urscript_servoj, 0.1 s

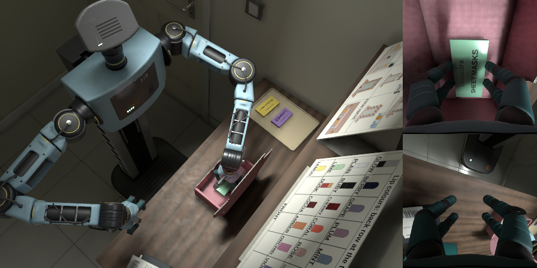R joints 64 88 -71 127 100 -81 -72, 345 -285 1014, -9 25 -96, -31 91 26, 45, tips 19 -31 131, 19 31 131, -19 31 131, -19 -31 131. L joints 81 20 -109 81 85 -68 64, 485 66 872, -1 0 -100, -100 -1 1, 52, tips 19 33 131, 19 -36 131, -19 -36 131, -19 33 131. Torso joints 773. Base. Camera 713 -340 2151, -31 34 -89, 76 65 -1
servoj([1.1238, 1.5298, -1.2312, 2.2143, 1.7436, -1.4063, -1.2488]) # right
rq_move(151) # right
set_thumb([0.019, -0.031, 0.131]) # right
set_index([0.019, 0.031, 0.131]) # right
set_middle([-0.019, 0.031, 0.131]) # right
set_ring([-0.019, -0.031, 0.131]) # right
servoj([1.4196, 0.3467, -1.8949, 1.4111, 1.4837, -1.1823, 1.1102]) # left
rq_move(136) # left
set_thumb([0.019, 0.033, 0.131]) # left
set_index([0.019, -0.036, 0.131]) # left
set_middle([-0.019, -0.036, 0.131]) # left
set_ring([-0.019, 0.033, 0.131]) # left
set_torso([0.773])
set_base([0.000, 0.000, 0.0000])

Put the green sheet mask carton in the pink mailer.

servoj([1.3936, 0.3375, -1.9049, 1.3867, 1.4671, -1.1563, 1.1035]) # left
rq_move(169) # left
set_thumb([0.019, 0.025, 0.130]) # left
set_index([0.019, -0.022, 0.129]) # left
set_middle([-0.019, -0.022, 0.129]) # left
set_ring([-0.019, 0.020, 0.129]) # left
